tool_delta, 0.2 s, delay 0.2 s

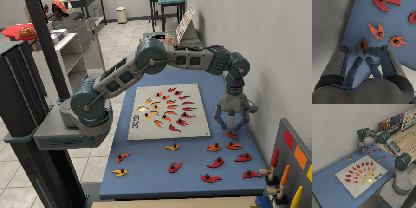R 242 603 748, 0 100 0, -95 0 32, 20, tips 0 -19 157, 19 0 158, 0 20 157, -20 0 157. Base. Camera 642, -5 53 85, 100 9 0

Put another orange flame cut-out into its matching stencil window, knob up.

R500500515500500500489t500505500i493500500m500495500r505500500 B500500500
